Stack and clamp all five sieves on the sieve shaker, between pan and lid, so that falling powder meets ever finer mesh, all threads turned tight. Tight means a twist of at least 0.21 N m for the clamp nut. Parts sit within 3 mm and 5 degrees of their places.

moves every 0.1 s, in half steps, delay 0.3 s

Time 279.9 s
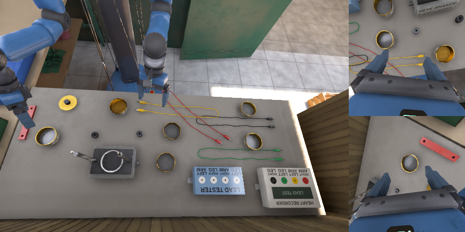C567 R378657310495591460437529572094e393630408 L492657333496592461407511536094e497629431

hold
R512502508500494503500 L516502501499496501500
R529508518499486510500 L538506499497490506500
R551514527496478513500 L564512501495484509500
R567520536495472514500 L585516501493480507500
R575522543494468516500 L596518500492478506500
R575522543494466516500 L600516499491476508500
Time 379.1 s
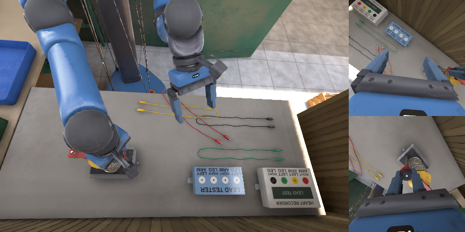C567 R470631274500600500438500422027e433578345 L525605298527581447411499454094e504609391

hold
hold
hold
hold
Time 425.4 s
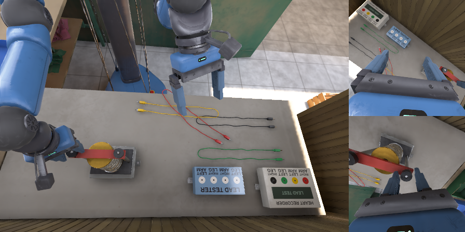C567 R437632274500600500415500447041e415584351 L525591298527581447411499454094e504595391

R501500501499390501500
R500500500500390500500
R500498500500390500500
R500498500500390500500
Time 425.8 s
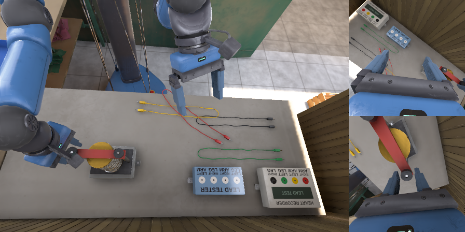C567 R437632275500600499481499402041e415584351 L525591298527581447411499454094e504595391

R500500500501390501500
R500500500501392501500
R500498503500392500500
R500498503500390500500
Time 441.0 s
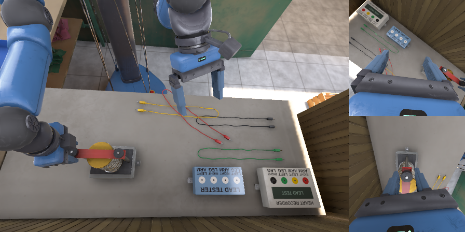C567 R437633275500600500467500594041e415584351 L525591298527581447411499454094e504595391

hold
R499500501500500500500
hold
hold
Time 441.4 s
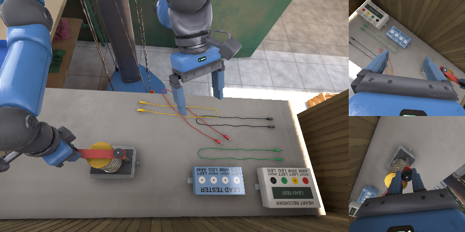C567 R437632274500600500427500568027e415584351 L525591298527581447411499454094e504595391

R499500501500544500500
R499500501500590500500
R499500501500604500500
R499500501500606500500
R499500501500606500500
R499500501500606500500
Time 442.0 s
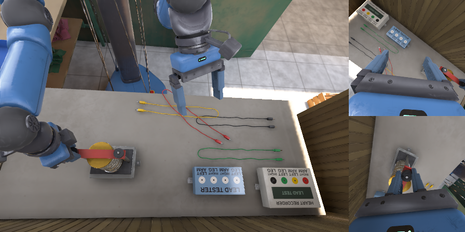C567 R437632274500600500453500588027e415584351 L525591298527581447411499454094e504595391

R499500501500606500500
R500500500500606500500
R499498499500606500500
R499498499500606500500
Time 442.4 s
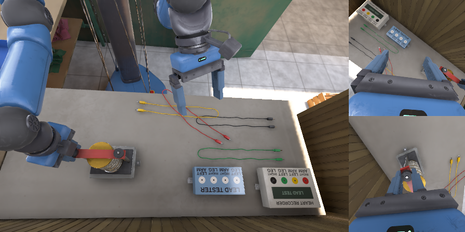C567 R437632275500600500531500595027e415584351 L525591298527581447411499454094e504595391

R499498499500606500500
R499498499500606500500
R499498499500608500500
R497498500499608499500
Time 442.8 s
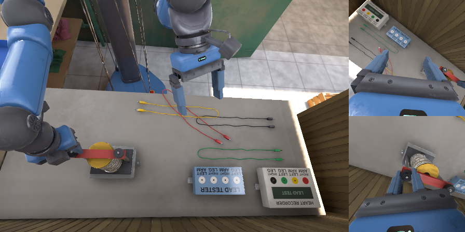C567 R437633275500600500590500543027e415584351 L525591298527581447411499454094e504595391

R497498500499606499500
R497498500500606500500
R497498500500606500500
R497498500499602499500
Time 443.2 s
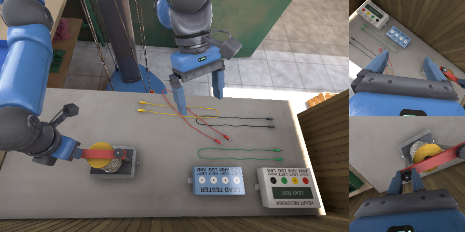C567 R437633275500600500593500463027e415584351 L525591298527581447411499454094e504595391

R497498500500582500500
R497498500500562500500
R497498500500552500500
R497498500500546500500
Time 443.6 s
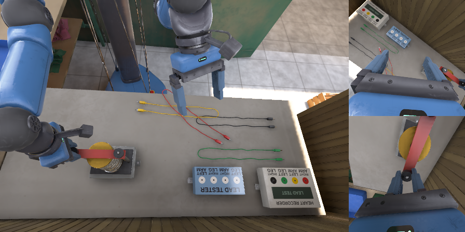C567 R438633275500600500539500408027e415584351 L525591298527581447411499454094e504595391

R496498502500528500500
R496498502500510500500
hold
hold
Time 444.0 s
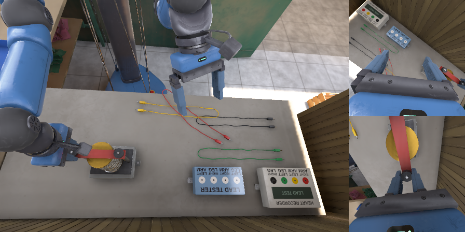C567 R438633275500600500497500400027e415583351 L525591298527581447411499454094e504595391

R496498502500520500500
R496498502500538500500
R496498502500528500500
hold
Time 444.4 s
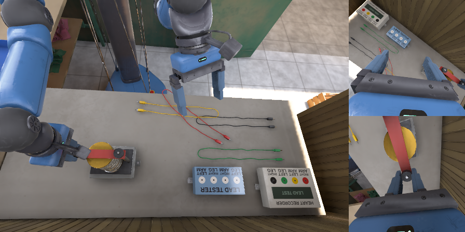C567 R438633275500600500493500400027e415583351 L525591298527581447411499454094e504595391

hold
R496498502500522500500
R496498502500538500500
R496498502500528500500
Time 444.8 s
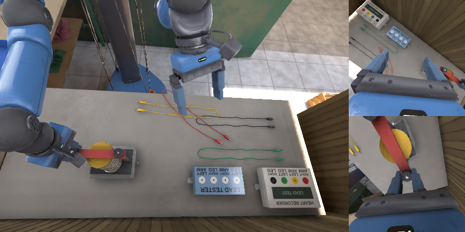C567 R438633275500600500474500403027e415583351 L525591298527581447411499454094e504595391

hold
hold
R496498502500520500500
R496498502499538501500
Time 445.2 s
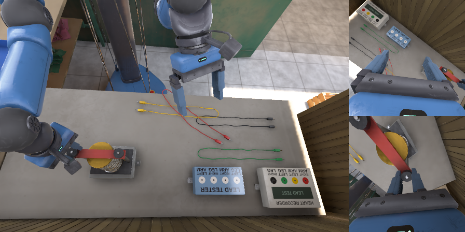C567 R438633274500600500456500410027e415583351 L525591298527581447411499454094e504595391

R496498502499528501500
hold
hold
R496498502500520500500
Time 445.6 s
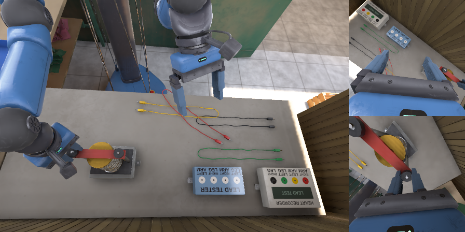C567 R438633274500600500443500418027e415583351 L525591298527581447411499454094e504595391

R496498502500538500500
R496498502499528501500
hold
hold
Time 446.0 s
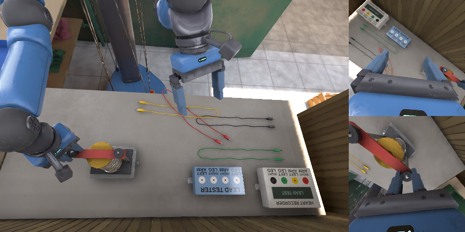C567 R438633274500600500435500424027e415583351 L525591298527581447411499454094e504595391

R496498502499522501500
R496498502500540500500
R496498502499528501500
hold
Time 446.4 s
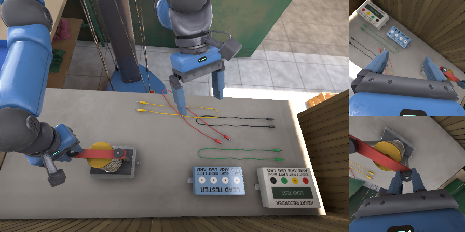C567 R437633274500600500426500433027e415583351 L525591298527581447411499454094e504595391

hold
R496498502500500500514
hold
hold
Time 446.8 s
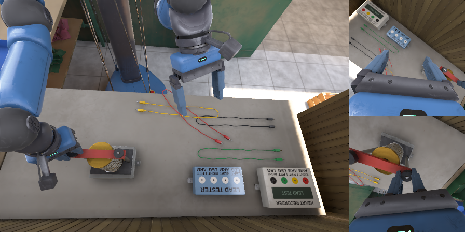C567 R437633274500600500414500449027e415584351 L525591298527581447411499454094e504595391

hold
hold
hold
hold
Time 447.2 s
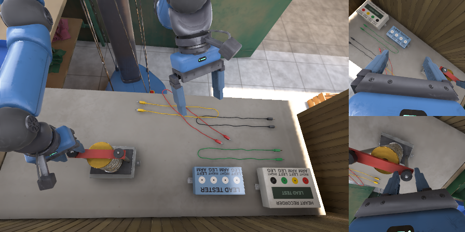C567 R437633275500600500414500449041e415584351 L525591298527581447411499454094e504595391

hold
R501498501500452500500
R500498500500406500500
R499498501500392500500
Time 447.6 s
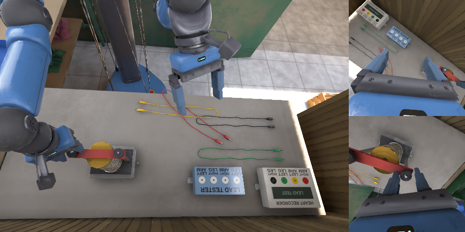C567 R437633275500600500414500449041e415584351 L525591298527581447411499454094e504595391

R499500501500392500500
R500500500500390500500
R500500500500390500500
R501498501500390500500
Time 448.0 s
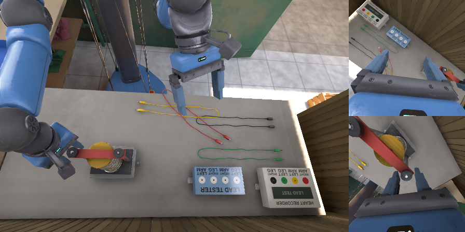C567 R437632275500600500454500411041e415583351 L525591298527581447411499454094e504595391

R501500501500390500460
R500500500500390500500
R499498501500400500500
R499498501500438500500
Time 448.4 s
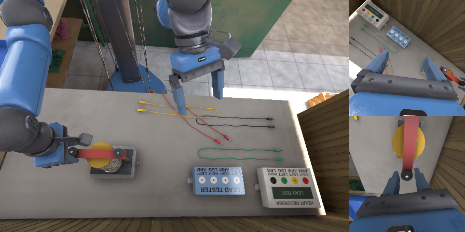C567 R437632275500600500536500407041e415583351 L525591298527581447411499454094e504595391

R500500500500478500500
hold
hold
hold
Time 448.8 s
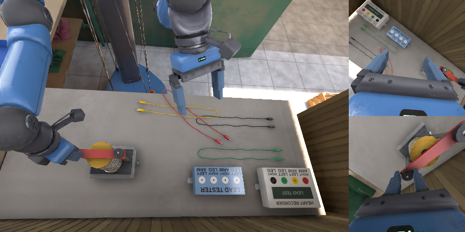C567 R437632274500600500587500450029e415584351 L525591298527581447411499454094e504595391

hold
R499500501500546500500
R499500501500586500500
R499500501500562500500
hold
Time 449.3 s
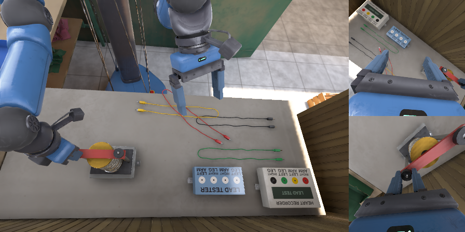C567 R437632274500600500585500448029e415584351 L525591298527581447411499454094e504595391

hold
R499500501500500500500
R499500501500508500500
R499500501500546500500
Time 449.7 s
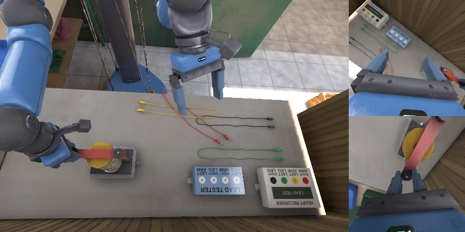C567 R437632274500600500561500420029e415584351 L525591298527581447411499454094e504595391

R499500501500580500500
R499500501500560500500
hold
hold
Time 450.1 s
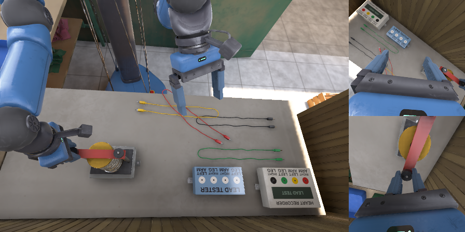C567 R437632274500600500540500408029e415584351 L525591298527581447411499454094e504595391

hold
R499500501500546500500
R499500501500584500500
R499500501500560500500
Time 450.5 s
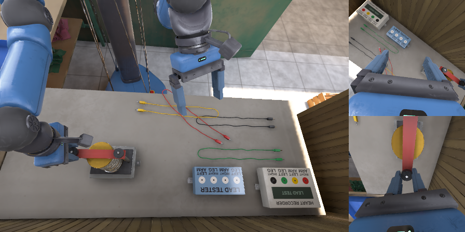C567 R437632275500600500523500403029e415584351 L525591298527581447411499454094e504595391

R499500501500522500500
hold
hold
R499500501500546500500
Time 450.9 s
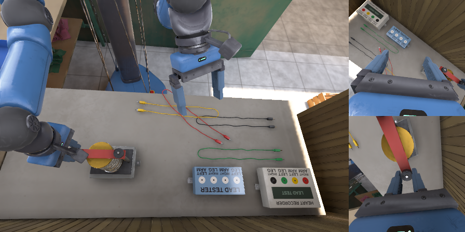C567 R437632275500600500482500402029e415584351 L525591298527581447411499454094e504595391

R499500501500584500500
R500500500500560500500
R499500499500522500500
hold
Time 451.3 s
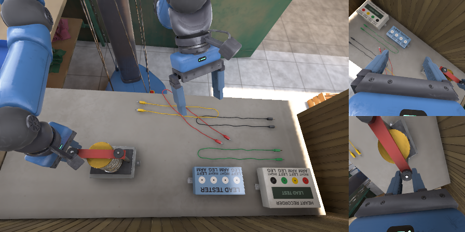C567 R437632275500600500459500409029e415584351 L525591298527581447411499454094e504595391

hold
R497500500500544500500
R497500500500584500500
R499500499500562500500
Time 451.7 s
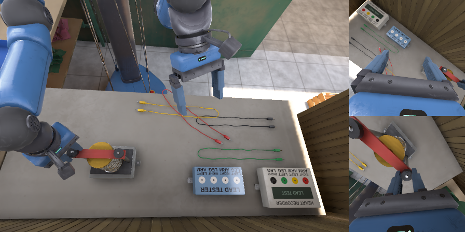C567 R437632275500600500443500418029e415583351 L525591298527581447411499454094e504595391

hold
hold
hold
R499500499500500500512
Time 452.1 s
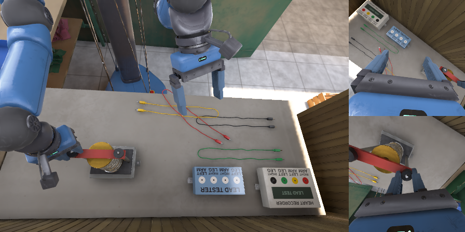C567 R437632275500600500415500447029e415584351 L525591298527581447411499454094e504595391

hold
hold
hold
hold
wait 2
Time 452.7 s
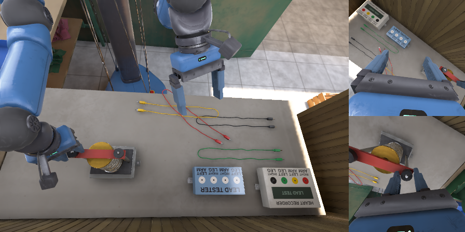C567 R437633275500600500415500447041e415583351 L525591298527581447411499454094e504595391

hold
R500498503500454500500
R499498501500408500500
R500500500500392500500
R500500500500390500500
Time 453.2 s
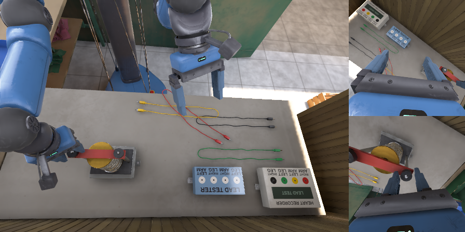C567 R437633274500600500418500443041e415583351 L525591298527581447411499454094e504595390

R500498500500390500500
R500498500500392500500
R501500501500392500500
R500500503500390500460
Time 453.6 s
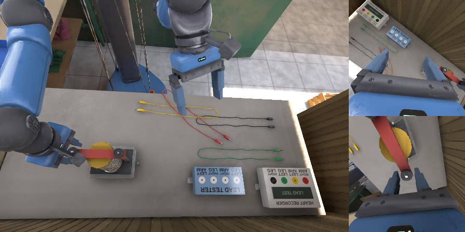C567 R437632274500600500486500401041e415584351 L525591298527581447411499454094e504595391

R499500501500390500500
R500498500500398500500
R500498500500436500500
hold
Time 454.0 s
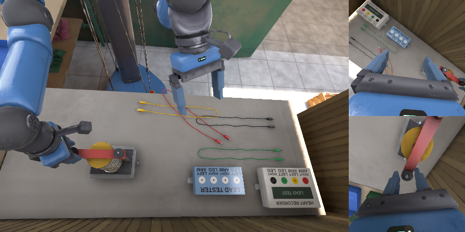C567 R437633275500600500564500423039e415584351 L525591298527581447411499454094e504595391

hold
hold
hold
hold
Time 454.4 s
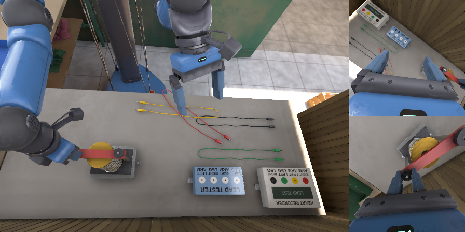C567 R437633274500600499588500453027e415584351 L525591298527581447411499454094e504595391

R499498501500522500500
R499498501500538500500
R499498501500528500500
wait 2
R499498501500522500500
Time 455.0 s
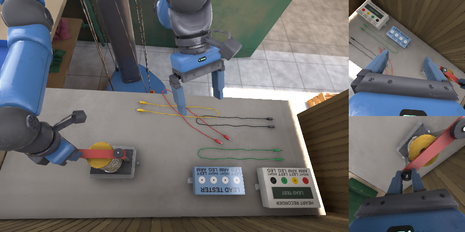C567 R437633274500600499580500440027e415584351 L525591298527581447411499454094e504595391

R499498501500540500500
R499498501500528500500
hold
hold
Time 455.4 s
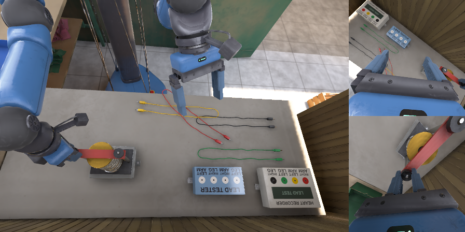C567 R437633274500600499573500432027e415584351 L525591298527581447411499454094e504595391

R499498501500522500500
R499498501500540500500
R499498501500528500500
hold
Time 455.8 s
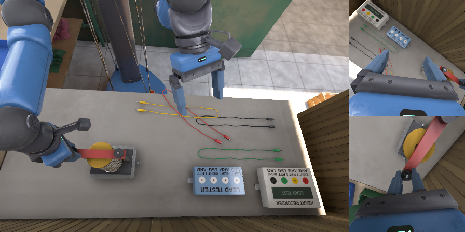C567 R437633274500600499564500423027e415584351 L525591298527581447411499454094e504595391

hold
R499498501500536500500
R499498501500572500500
R499498501501584499500
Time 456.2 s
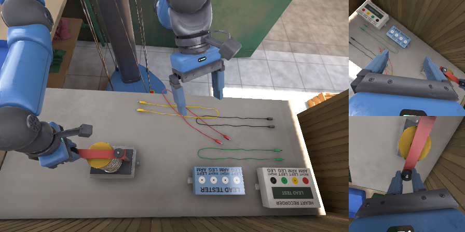C567 R437633274500600499548500412027e415584351 L525591298527581447411499454094e504595391

R499498501501586499500
R499498501500586500500
R499498501500584500500
R499498501500584500500
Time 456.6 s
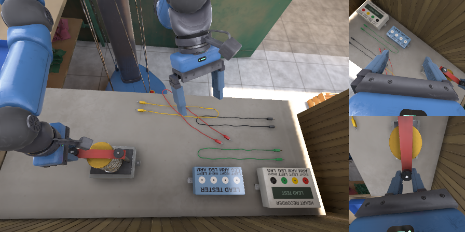C567 R437633275500600500507500400027e415584351 L525591298527581447411499454094e504595391

R499498501500584500500
R499498499500572500500
R499498499500554500500
R499498499500530500500
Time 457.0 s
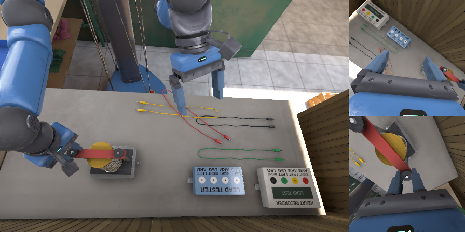C567 R437633275500600500445500417027e415584351 L525591298527581447411499454094e504595391

hold
hold
R497498500500500500514
hold
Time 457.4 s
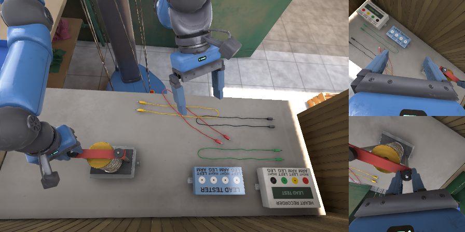C567 R437633275500600500416500445027e415584351 L525591298527581447411499454094e504595391

hold
hold
hold
hold
hold
